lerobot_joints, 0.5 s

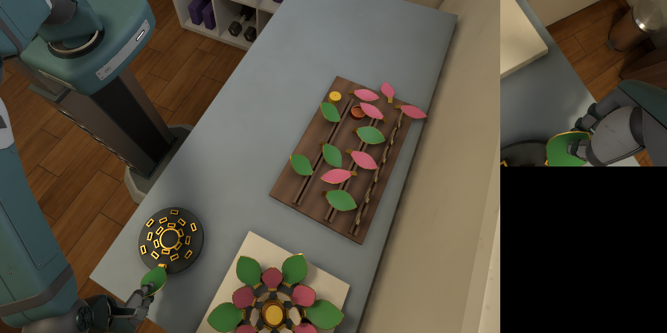R joints 47 63 64 52 31, 492 -421 87, -12 59 -80, 17 -78 -60, 0, tips 15 38 124, 22 52 125, 4 54 125. Torso joints 686. Base. Camera 701 -266 710, -21 32 -92, 89 46 -4
{"j1.pos": 47.1, "j2.pos": 63.3, "j3.pos": 64.3, "j4.pos": 52.4, "j5.pos": 30.9, "grip.pos": 0, "thumb_x.pos": 15.1, "thumb_y.pos": 38.1, "thumb_z.pos": 124.3, "index_x.pos": 21.5, "index_y.pos": 52.4, "index_z.pos": 125.4, "middle_x.pos": 3.7, "middle_y.pos": 54.1, "middle_z.pos": 124.6, "t1.pos": 686.0, "forward.pos": 0.0, "left.pos": 0.0, "turn_left.pos": 0.0}

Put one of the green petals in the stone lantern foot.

{"j1.pos": 47.3, "j2.pos": 65.4, "j3.pos": 62.5, "j4.pos": 52.0, "j5.pos": 30.7, "grip.pos": 0, "thumb_x.pos": 16.1, "thumb_y.pos": 46.3, "thumb_z.pos": 121.8, "index_x.pos": 20.3, "index_y.pos": 48.5, "index_z.pos": 123.9, "middle_x.pos": 3.9, "middle_y.pos": 51.6, "middle_z.pos": 123.3, "t1.pos": 686.0, "forward.pos": 0.2, "left.pos": 0.0, "turn_left.pos": 0.0}
